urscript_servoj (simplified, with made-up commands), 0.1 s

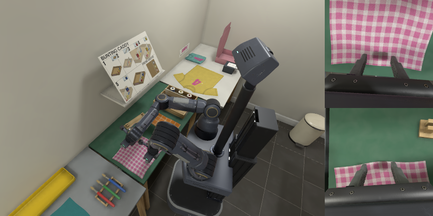R joints -2 94 69 73 -123 89 92, 580 95 35, 48 -13 -87, -25 -97 0, 55. L joints -6 34 2 130 -75 20 63, 378 150 33, 20 -5 -98, -25 -97 0, 55. Torso joints 469. Base. Camera 167 640 1065, 19 -67 -72, -96 -29 2
right: servoj([-0.0398, 1.6489, 1.2024, 1.2672, -2.1477, 1.5520, 1.6032])
right: rq_move(127)
left: servoj([-0.1002, 0.5985, 0.0336, 2.2757, -1.3141, 0.3443, 1.1030])
left: rq_move(127)
set_torso([0.469])
set_base([0.000, 0.000, 0.0000])

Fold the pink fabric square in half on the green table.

right: servoj([-0.0325, 1.6724, 1.1861, 1.2611, -2.1661, 1.5304, 1.6118])
left: servoj([-0.1337, 0.6505, -0.0279, 2.2718, -1.4388, 0.2953, 1.2222])
set_base([0.000, 0.000, 0.0001])
